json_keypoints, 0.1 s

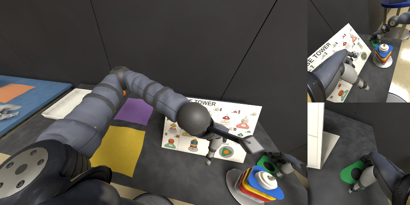R 562 -369 11, -2 31 -95, 99 10 1, 72, tips 15 -13 123, 15 105 124, 6 43 75, -10 40 66, -22 39 59. L 367 -71 223, -12 -32 -94, -94 35 0, 72, tips 15 12 123, 15 -106 124, 6 -43 74, -10 -40 66, -21 -39 60. Base. Head 30 42. Camera 122 42 585, 64 37 -67, 50 -87 0
{"right": {"points": [564.4, -406.1, 124.7, 516.0, -373.2, 10.3, 607.3, -363.9, 11.2], "thumb": [15.4, -12.8, 122.8], "index": [15.2, 104.7, 124.0], "middle": [5.7, 43.3, 74.7], "ring": [-9.9, 40.3, 66.3], "little": [-21.5, 39.0, 59.4]}, "left": {"points": [382.0, -32.9, 335.7, 324.3, -54.6, 222.9, 410.2, -87.0, 222.6], "thumb": [15.4, 12.2, 123.0], "index": [15.2, -105.6, 123.7], "middle": [6.2, -43.4, 74.0], "ring": [-9.7, -40.2, 65.8], "little": [-21.4, -38.9, 59.6]}, "base": [0.0, 0.0, 0.000], "head": [0.524, 0.732]}

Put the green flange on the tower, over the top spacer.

{"right": {"points": [564.4, -406.2, 121.5, 524.1, -372.5, 7.1, 599.5, -364.8, 8.0], "thumb": [15.5, -7.8, 123.8], "index": [15.2, 99.7, 126.0], "middle": [5.8, 43.3, 74.6], "ring": [-9.9, 40.3, 66.4], "little": [-21.3, 39.1, 59.5]}, "left": {"points": [382.3, -33.2, 335.5, 324.5, -54.9, 222.8, 410.5, -87.3, 222.4], "thumb": [15.4, 12.2, 123.1], "index": [15.2, -105.8, 123.9], "middle": [6.2, -43.4, 74.1], "ring": [-9.7, -40.2, 65.4], "little": [-21.2, -38.8, 59.7]}, "base": [-0.2, 0.0, -0.001]}
